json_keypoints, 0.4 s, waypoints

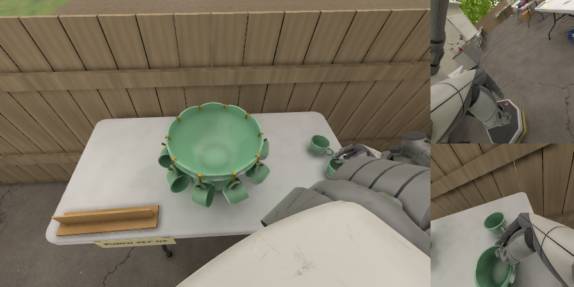R 176 -734 54, 46 66 -59, 71 -67 -21, 0, tips 17 41 133, 25 55 134, 6 57 135, -11 43 65. L 484 298 353, 0 0 -100, 93 -37 0, 21, tips 14 -25 134, 16 -76 135, 7 -47 80, -11 -43 71. Base. Head -38 50. Camera 113 -49 726, 50 -39 -77, -61 -79 0
{"right": {"points": [120.4, -814.0, 124.9, 168.6, -727.5, 56.3, 182.8, -741.0, 52.1], "thumb": [17.0, 40.6, 133.5], "index": [25.1, 55.1, 134.2], "middle": [6.5, 57.0, 135.3], "ring": [-10.6, 43.5, 65.1]}, "left": {"points": [483.7, 298.0, 472.8, 503.0, 290.5, 352.9, 465.1, 305.4, 352.8], "thumb": [14.4, -24.8, 133.9], "index": [16.4, -76.4, 135.3], "middle": [7.0, -47.1, 80.2], "ring": [-10.8, -43.4, 70.9]}, "base": [0.0, 0.0, 0.000], "head": [-0.657, 0.878]}

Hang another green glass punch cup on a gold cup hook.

{"right": {"points": [123.2, -813.7, 174.0, 170.5, -726.7, 105.5, 185.0, -740.5, 101.1], "thumb": [18.0, 55.8, 128.1], "index": [23.3, 50.5, 131.5], "middle": [5.8, 47.6, 130.5], "ring": [-10.7, 44.8, 61.0]}, "left": {"points": [483.5, 298.1, 472.9, 502.5, 290.6, 353.0, 465.1, 305.4, 352.9], "thumb": [14.7, -24.0, 133.9], "index": [16.3, -76.1, 135.2], "middle": [6.9, -47.3, 80.3], "ring": [-10.8, -43.6, 70.8]}}
